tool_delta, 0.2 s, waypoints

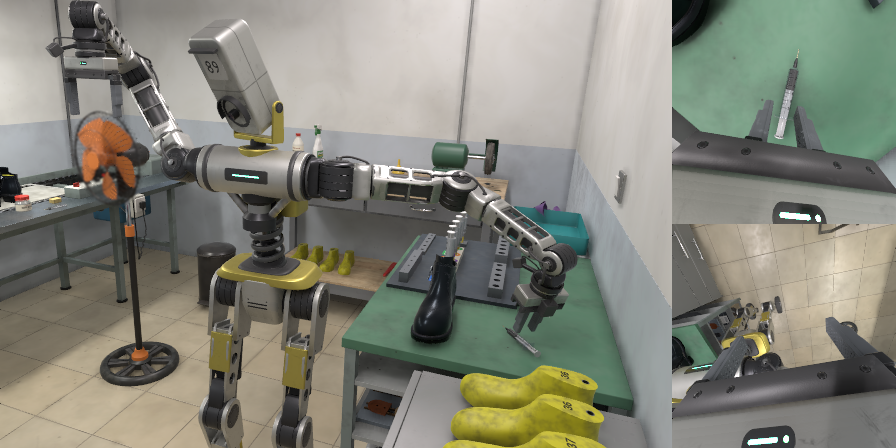R -560 108 1232, 0 100 0, -95 0 31, 110. L 474 568 1115, -9 94 33, 96 0 26, 30. Base. Camera 624, 1 28 96, 100 -4 0

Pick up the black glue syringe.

R500500500 L498501507500500500500
